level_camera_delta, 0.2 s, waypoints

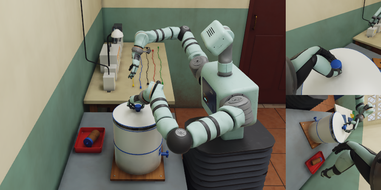R -66 695 1562, -46 88 7, 9 13 -99, 69, tips 13 -1 104, 18 80 105, 4 80 105. L -22 737 1259, 11 86 51, 98 0 -20, 27, tips 13 -18 104, 18 -57 106, 3 -58 105. Base. Camera 1081, 0 47 88, 100 0 0

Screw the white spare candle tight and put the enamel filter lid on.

R500500500500500500499t500500500i500500500m500500500 L500511499500500500485t502484496i500511497m500505498 B500500500
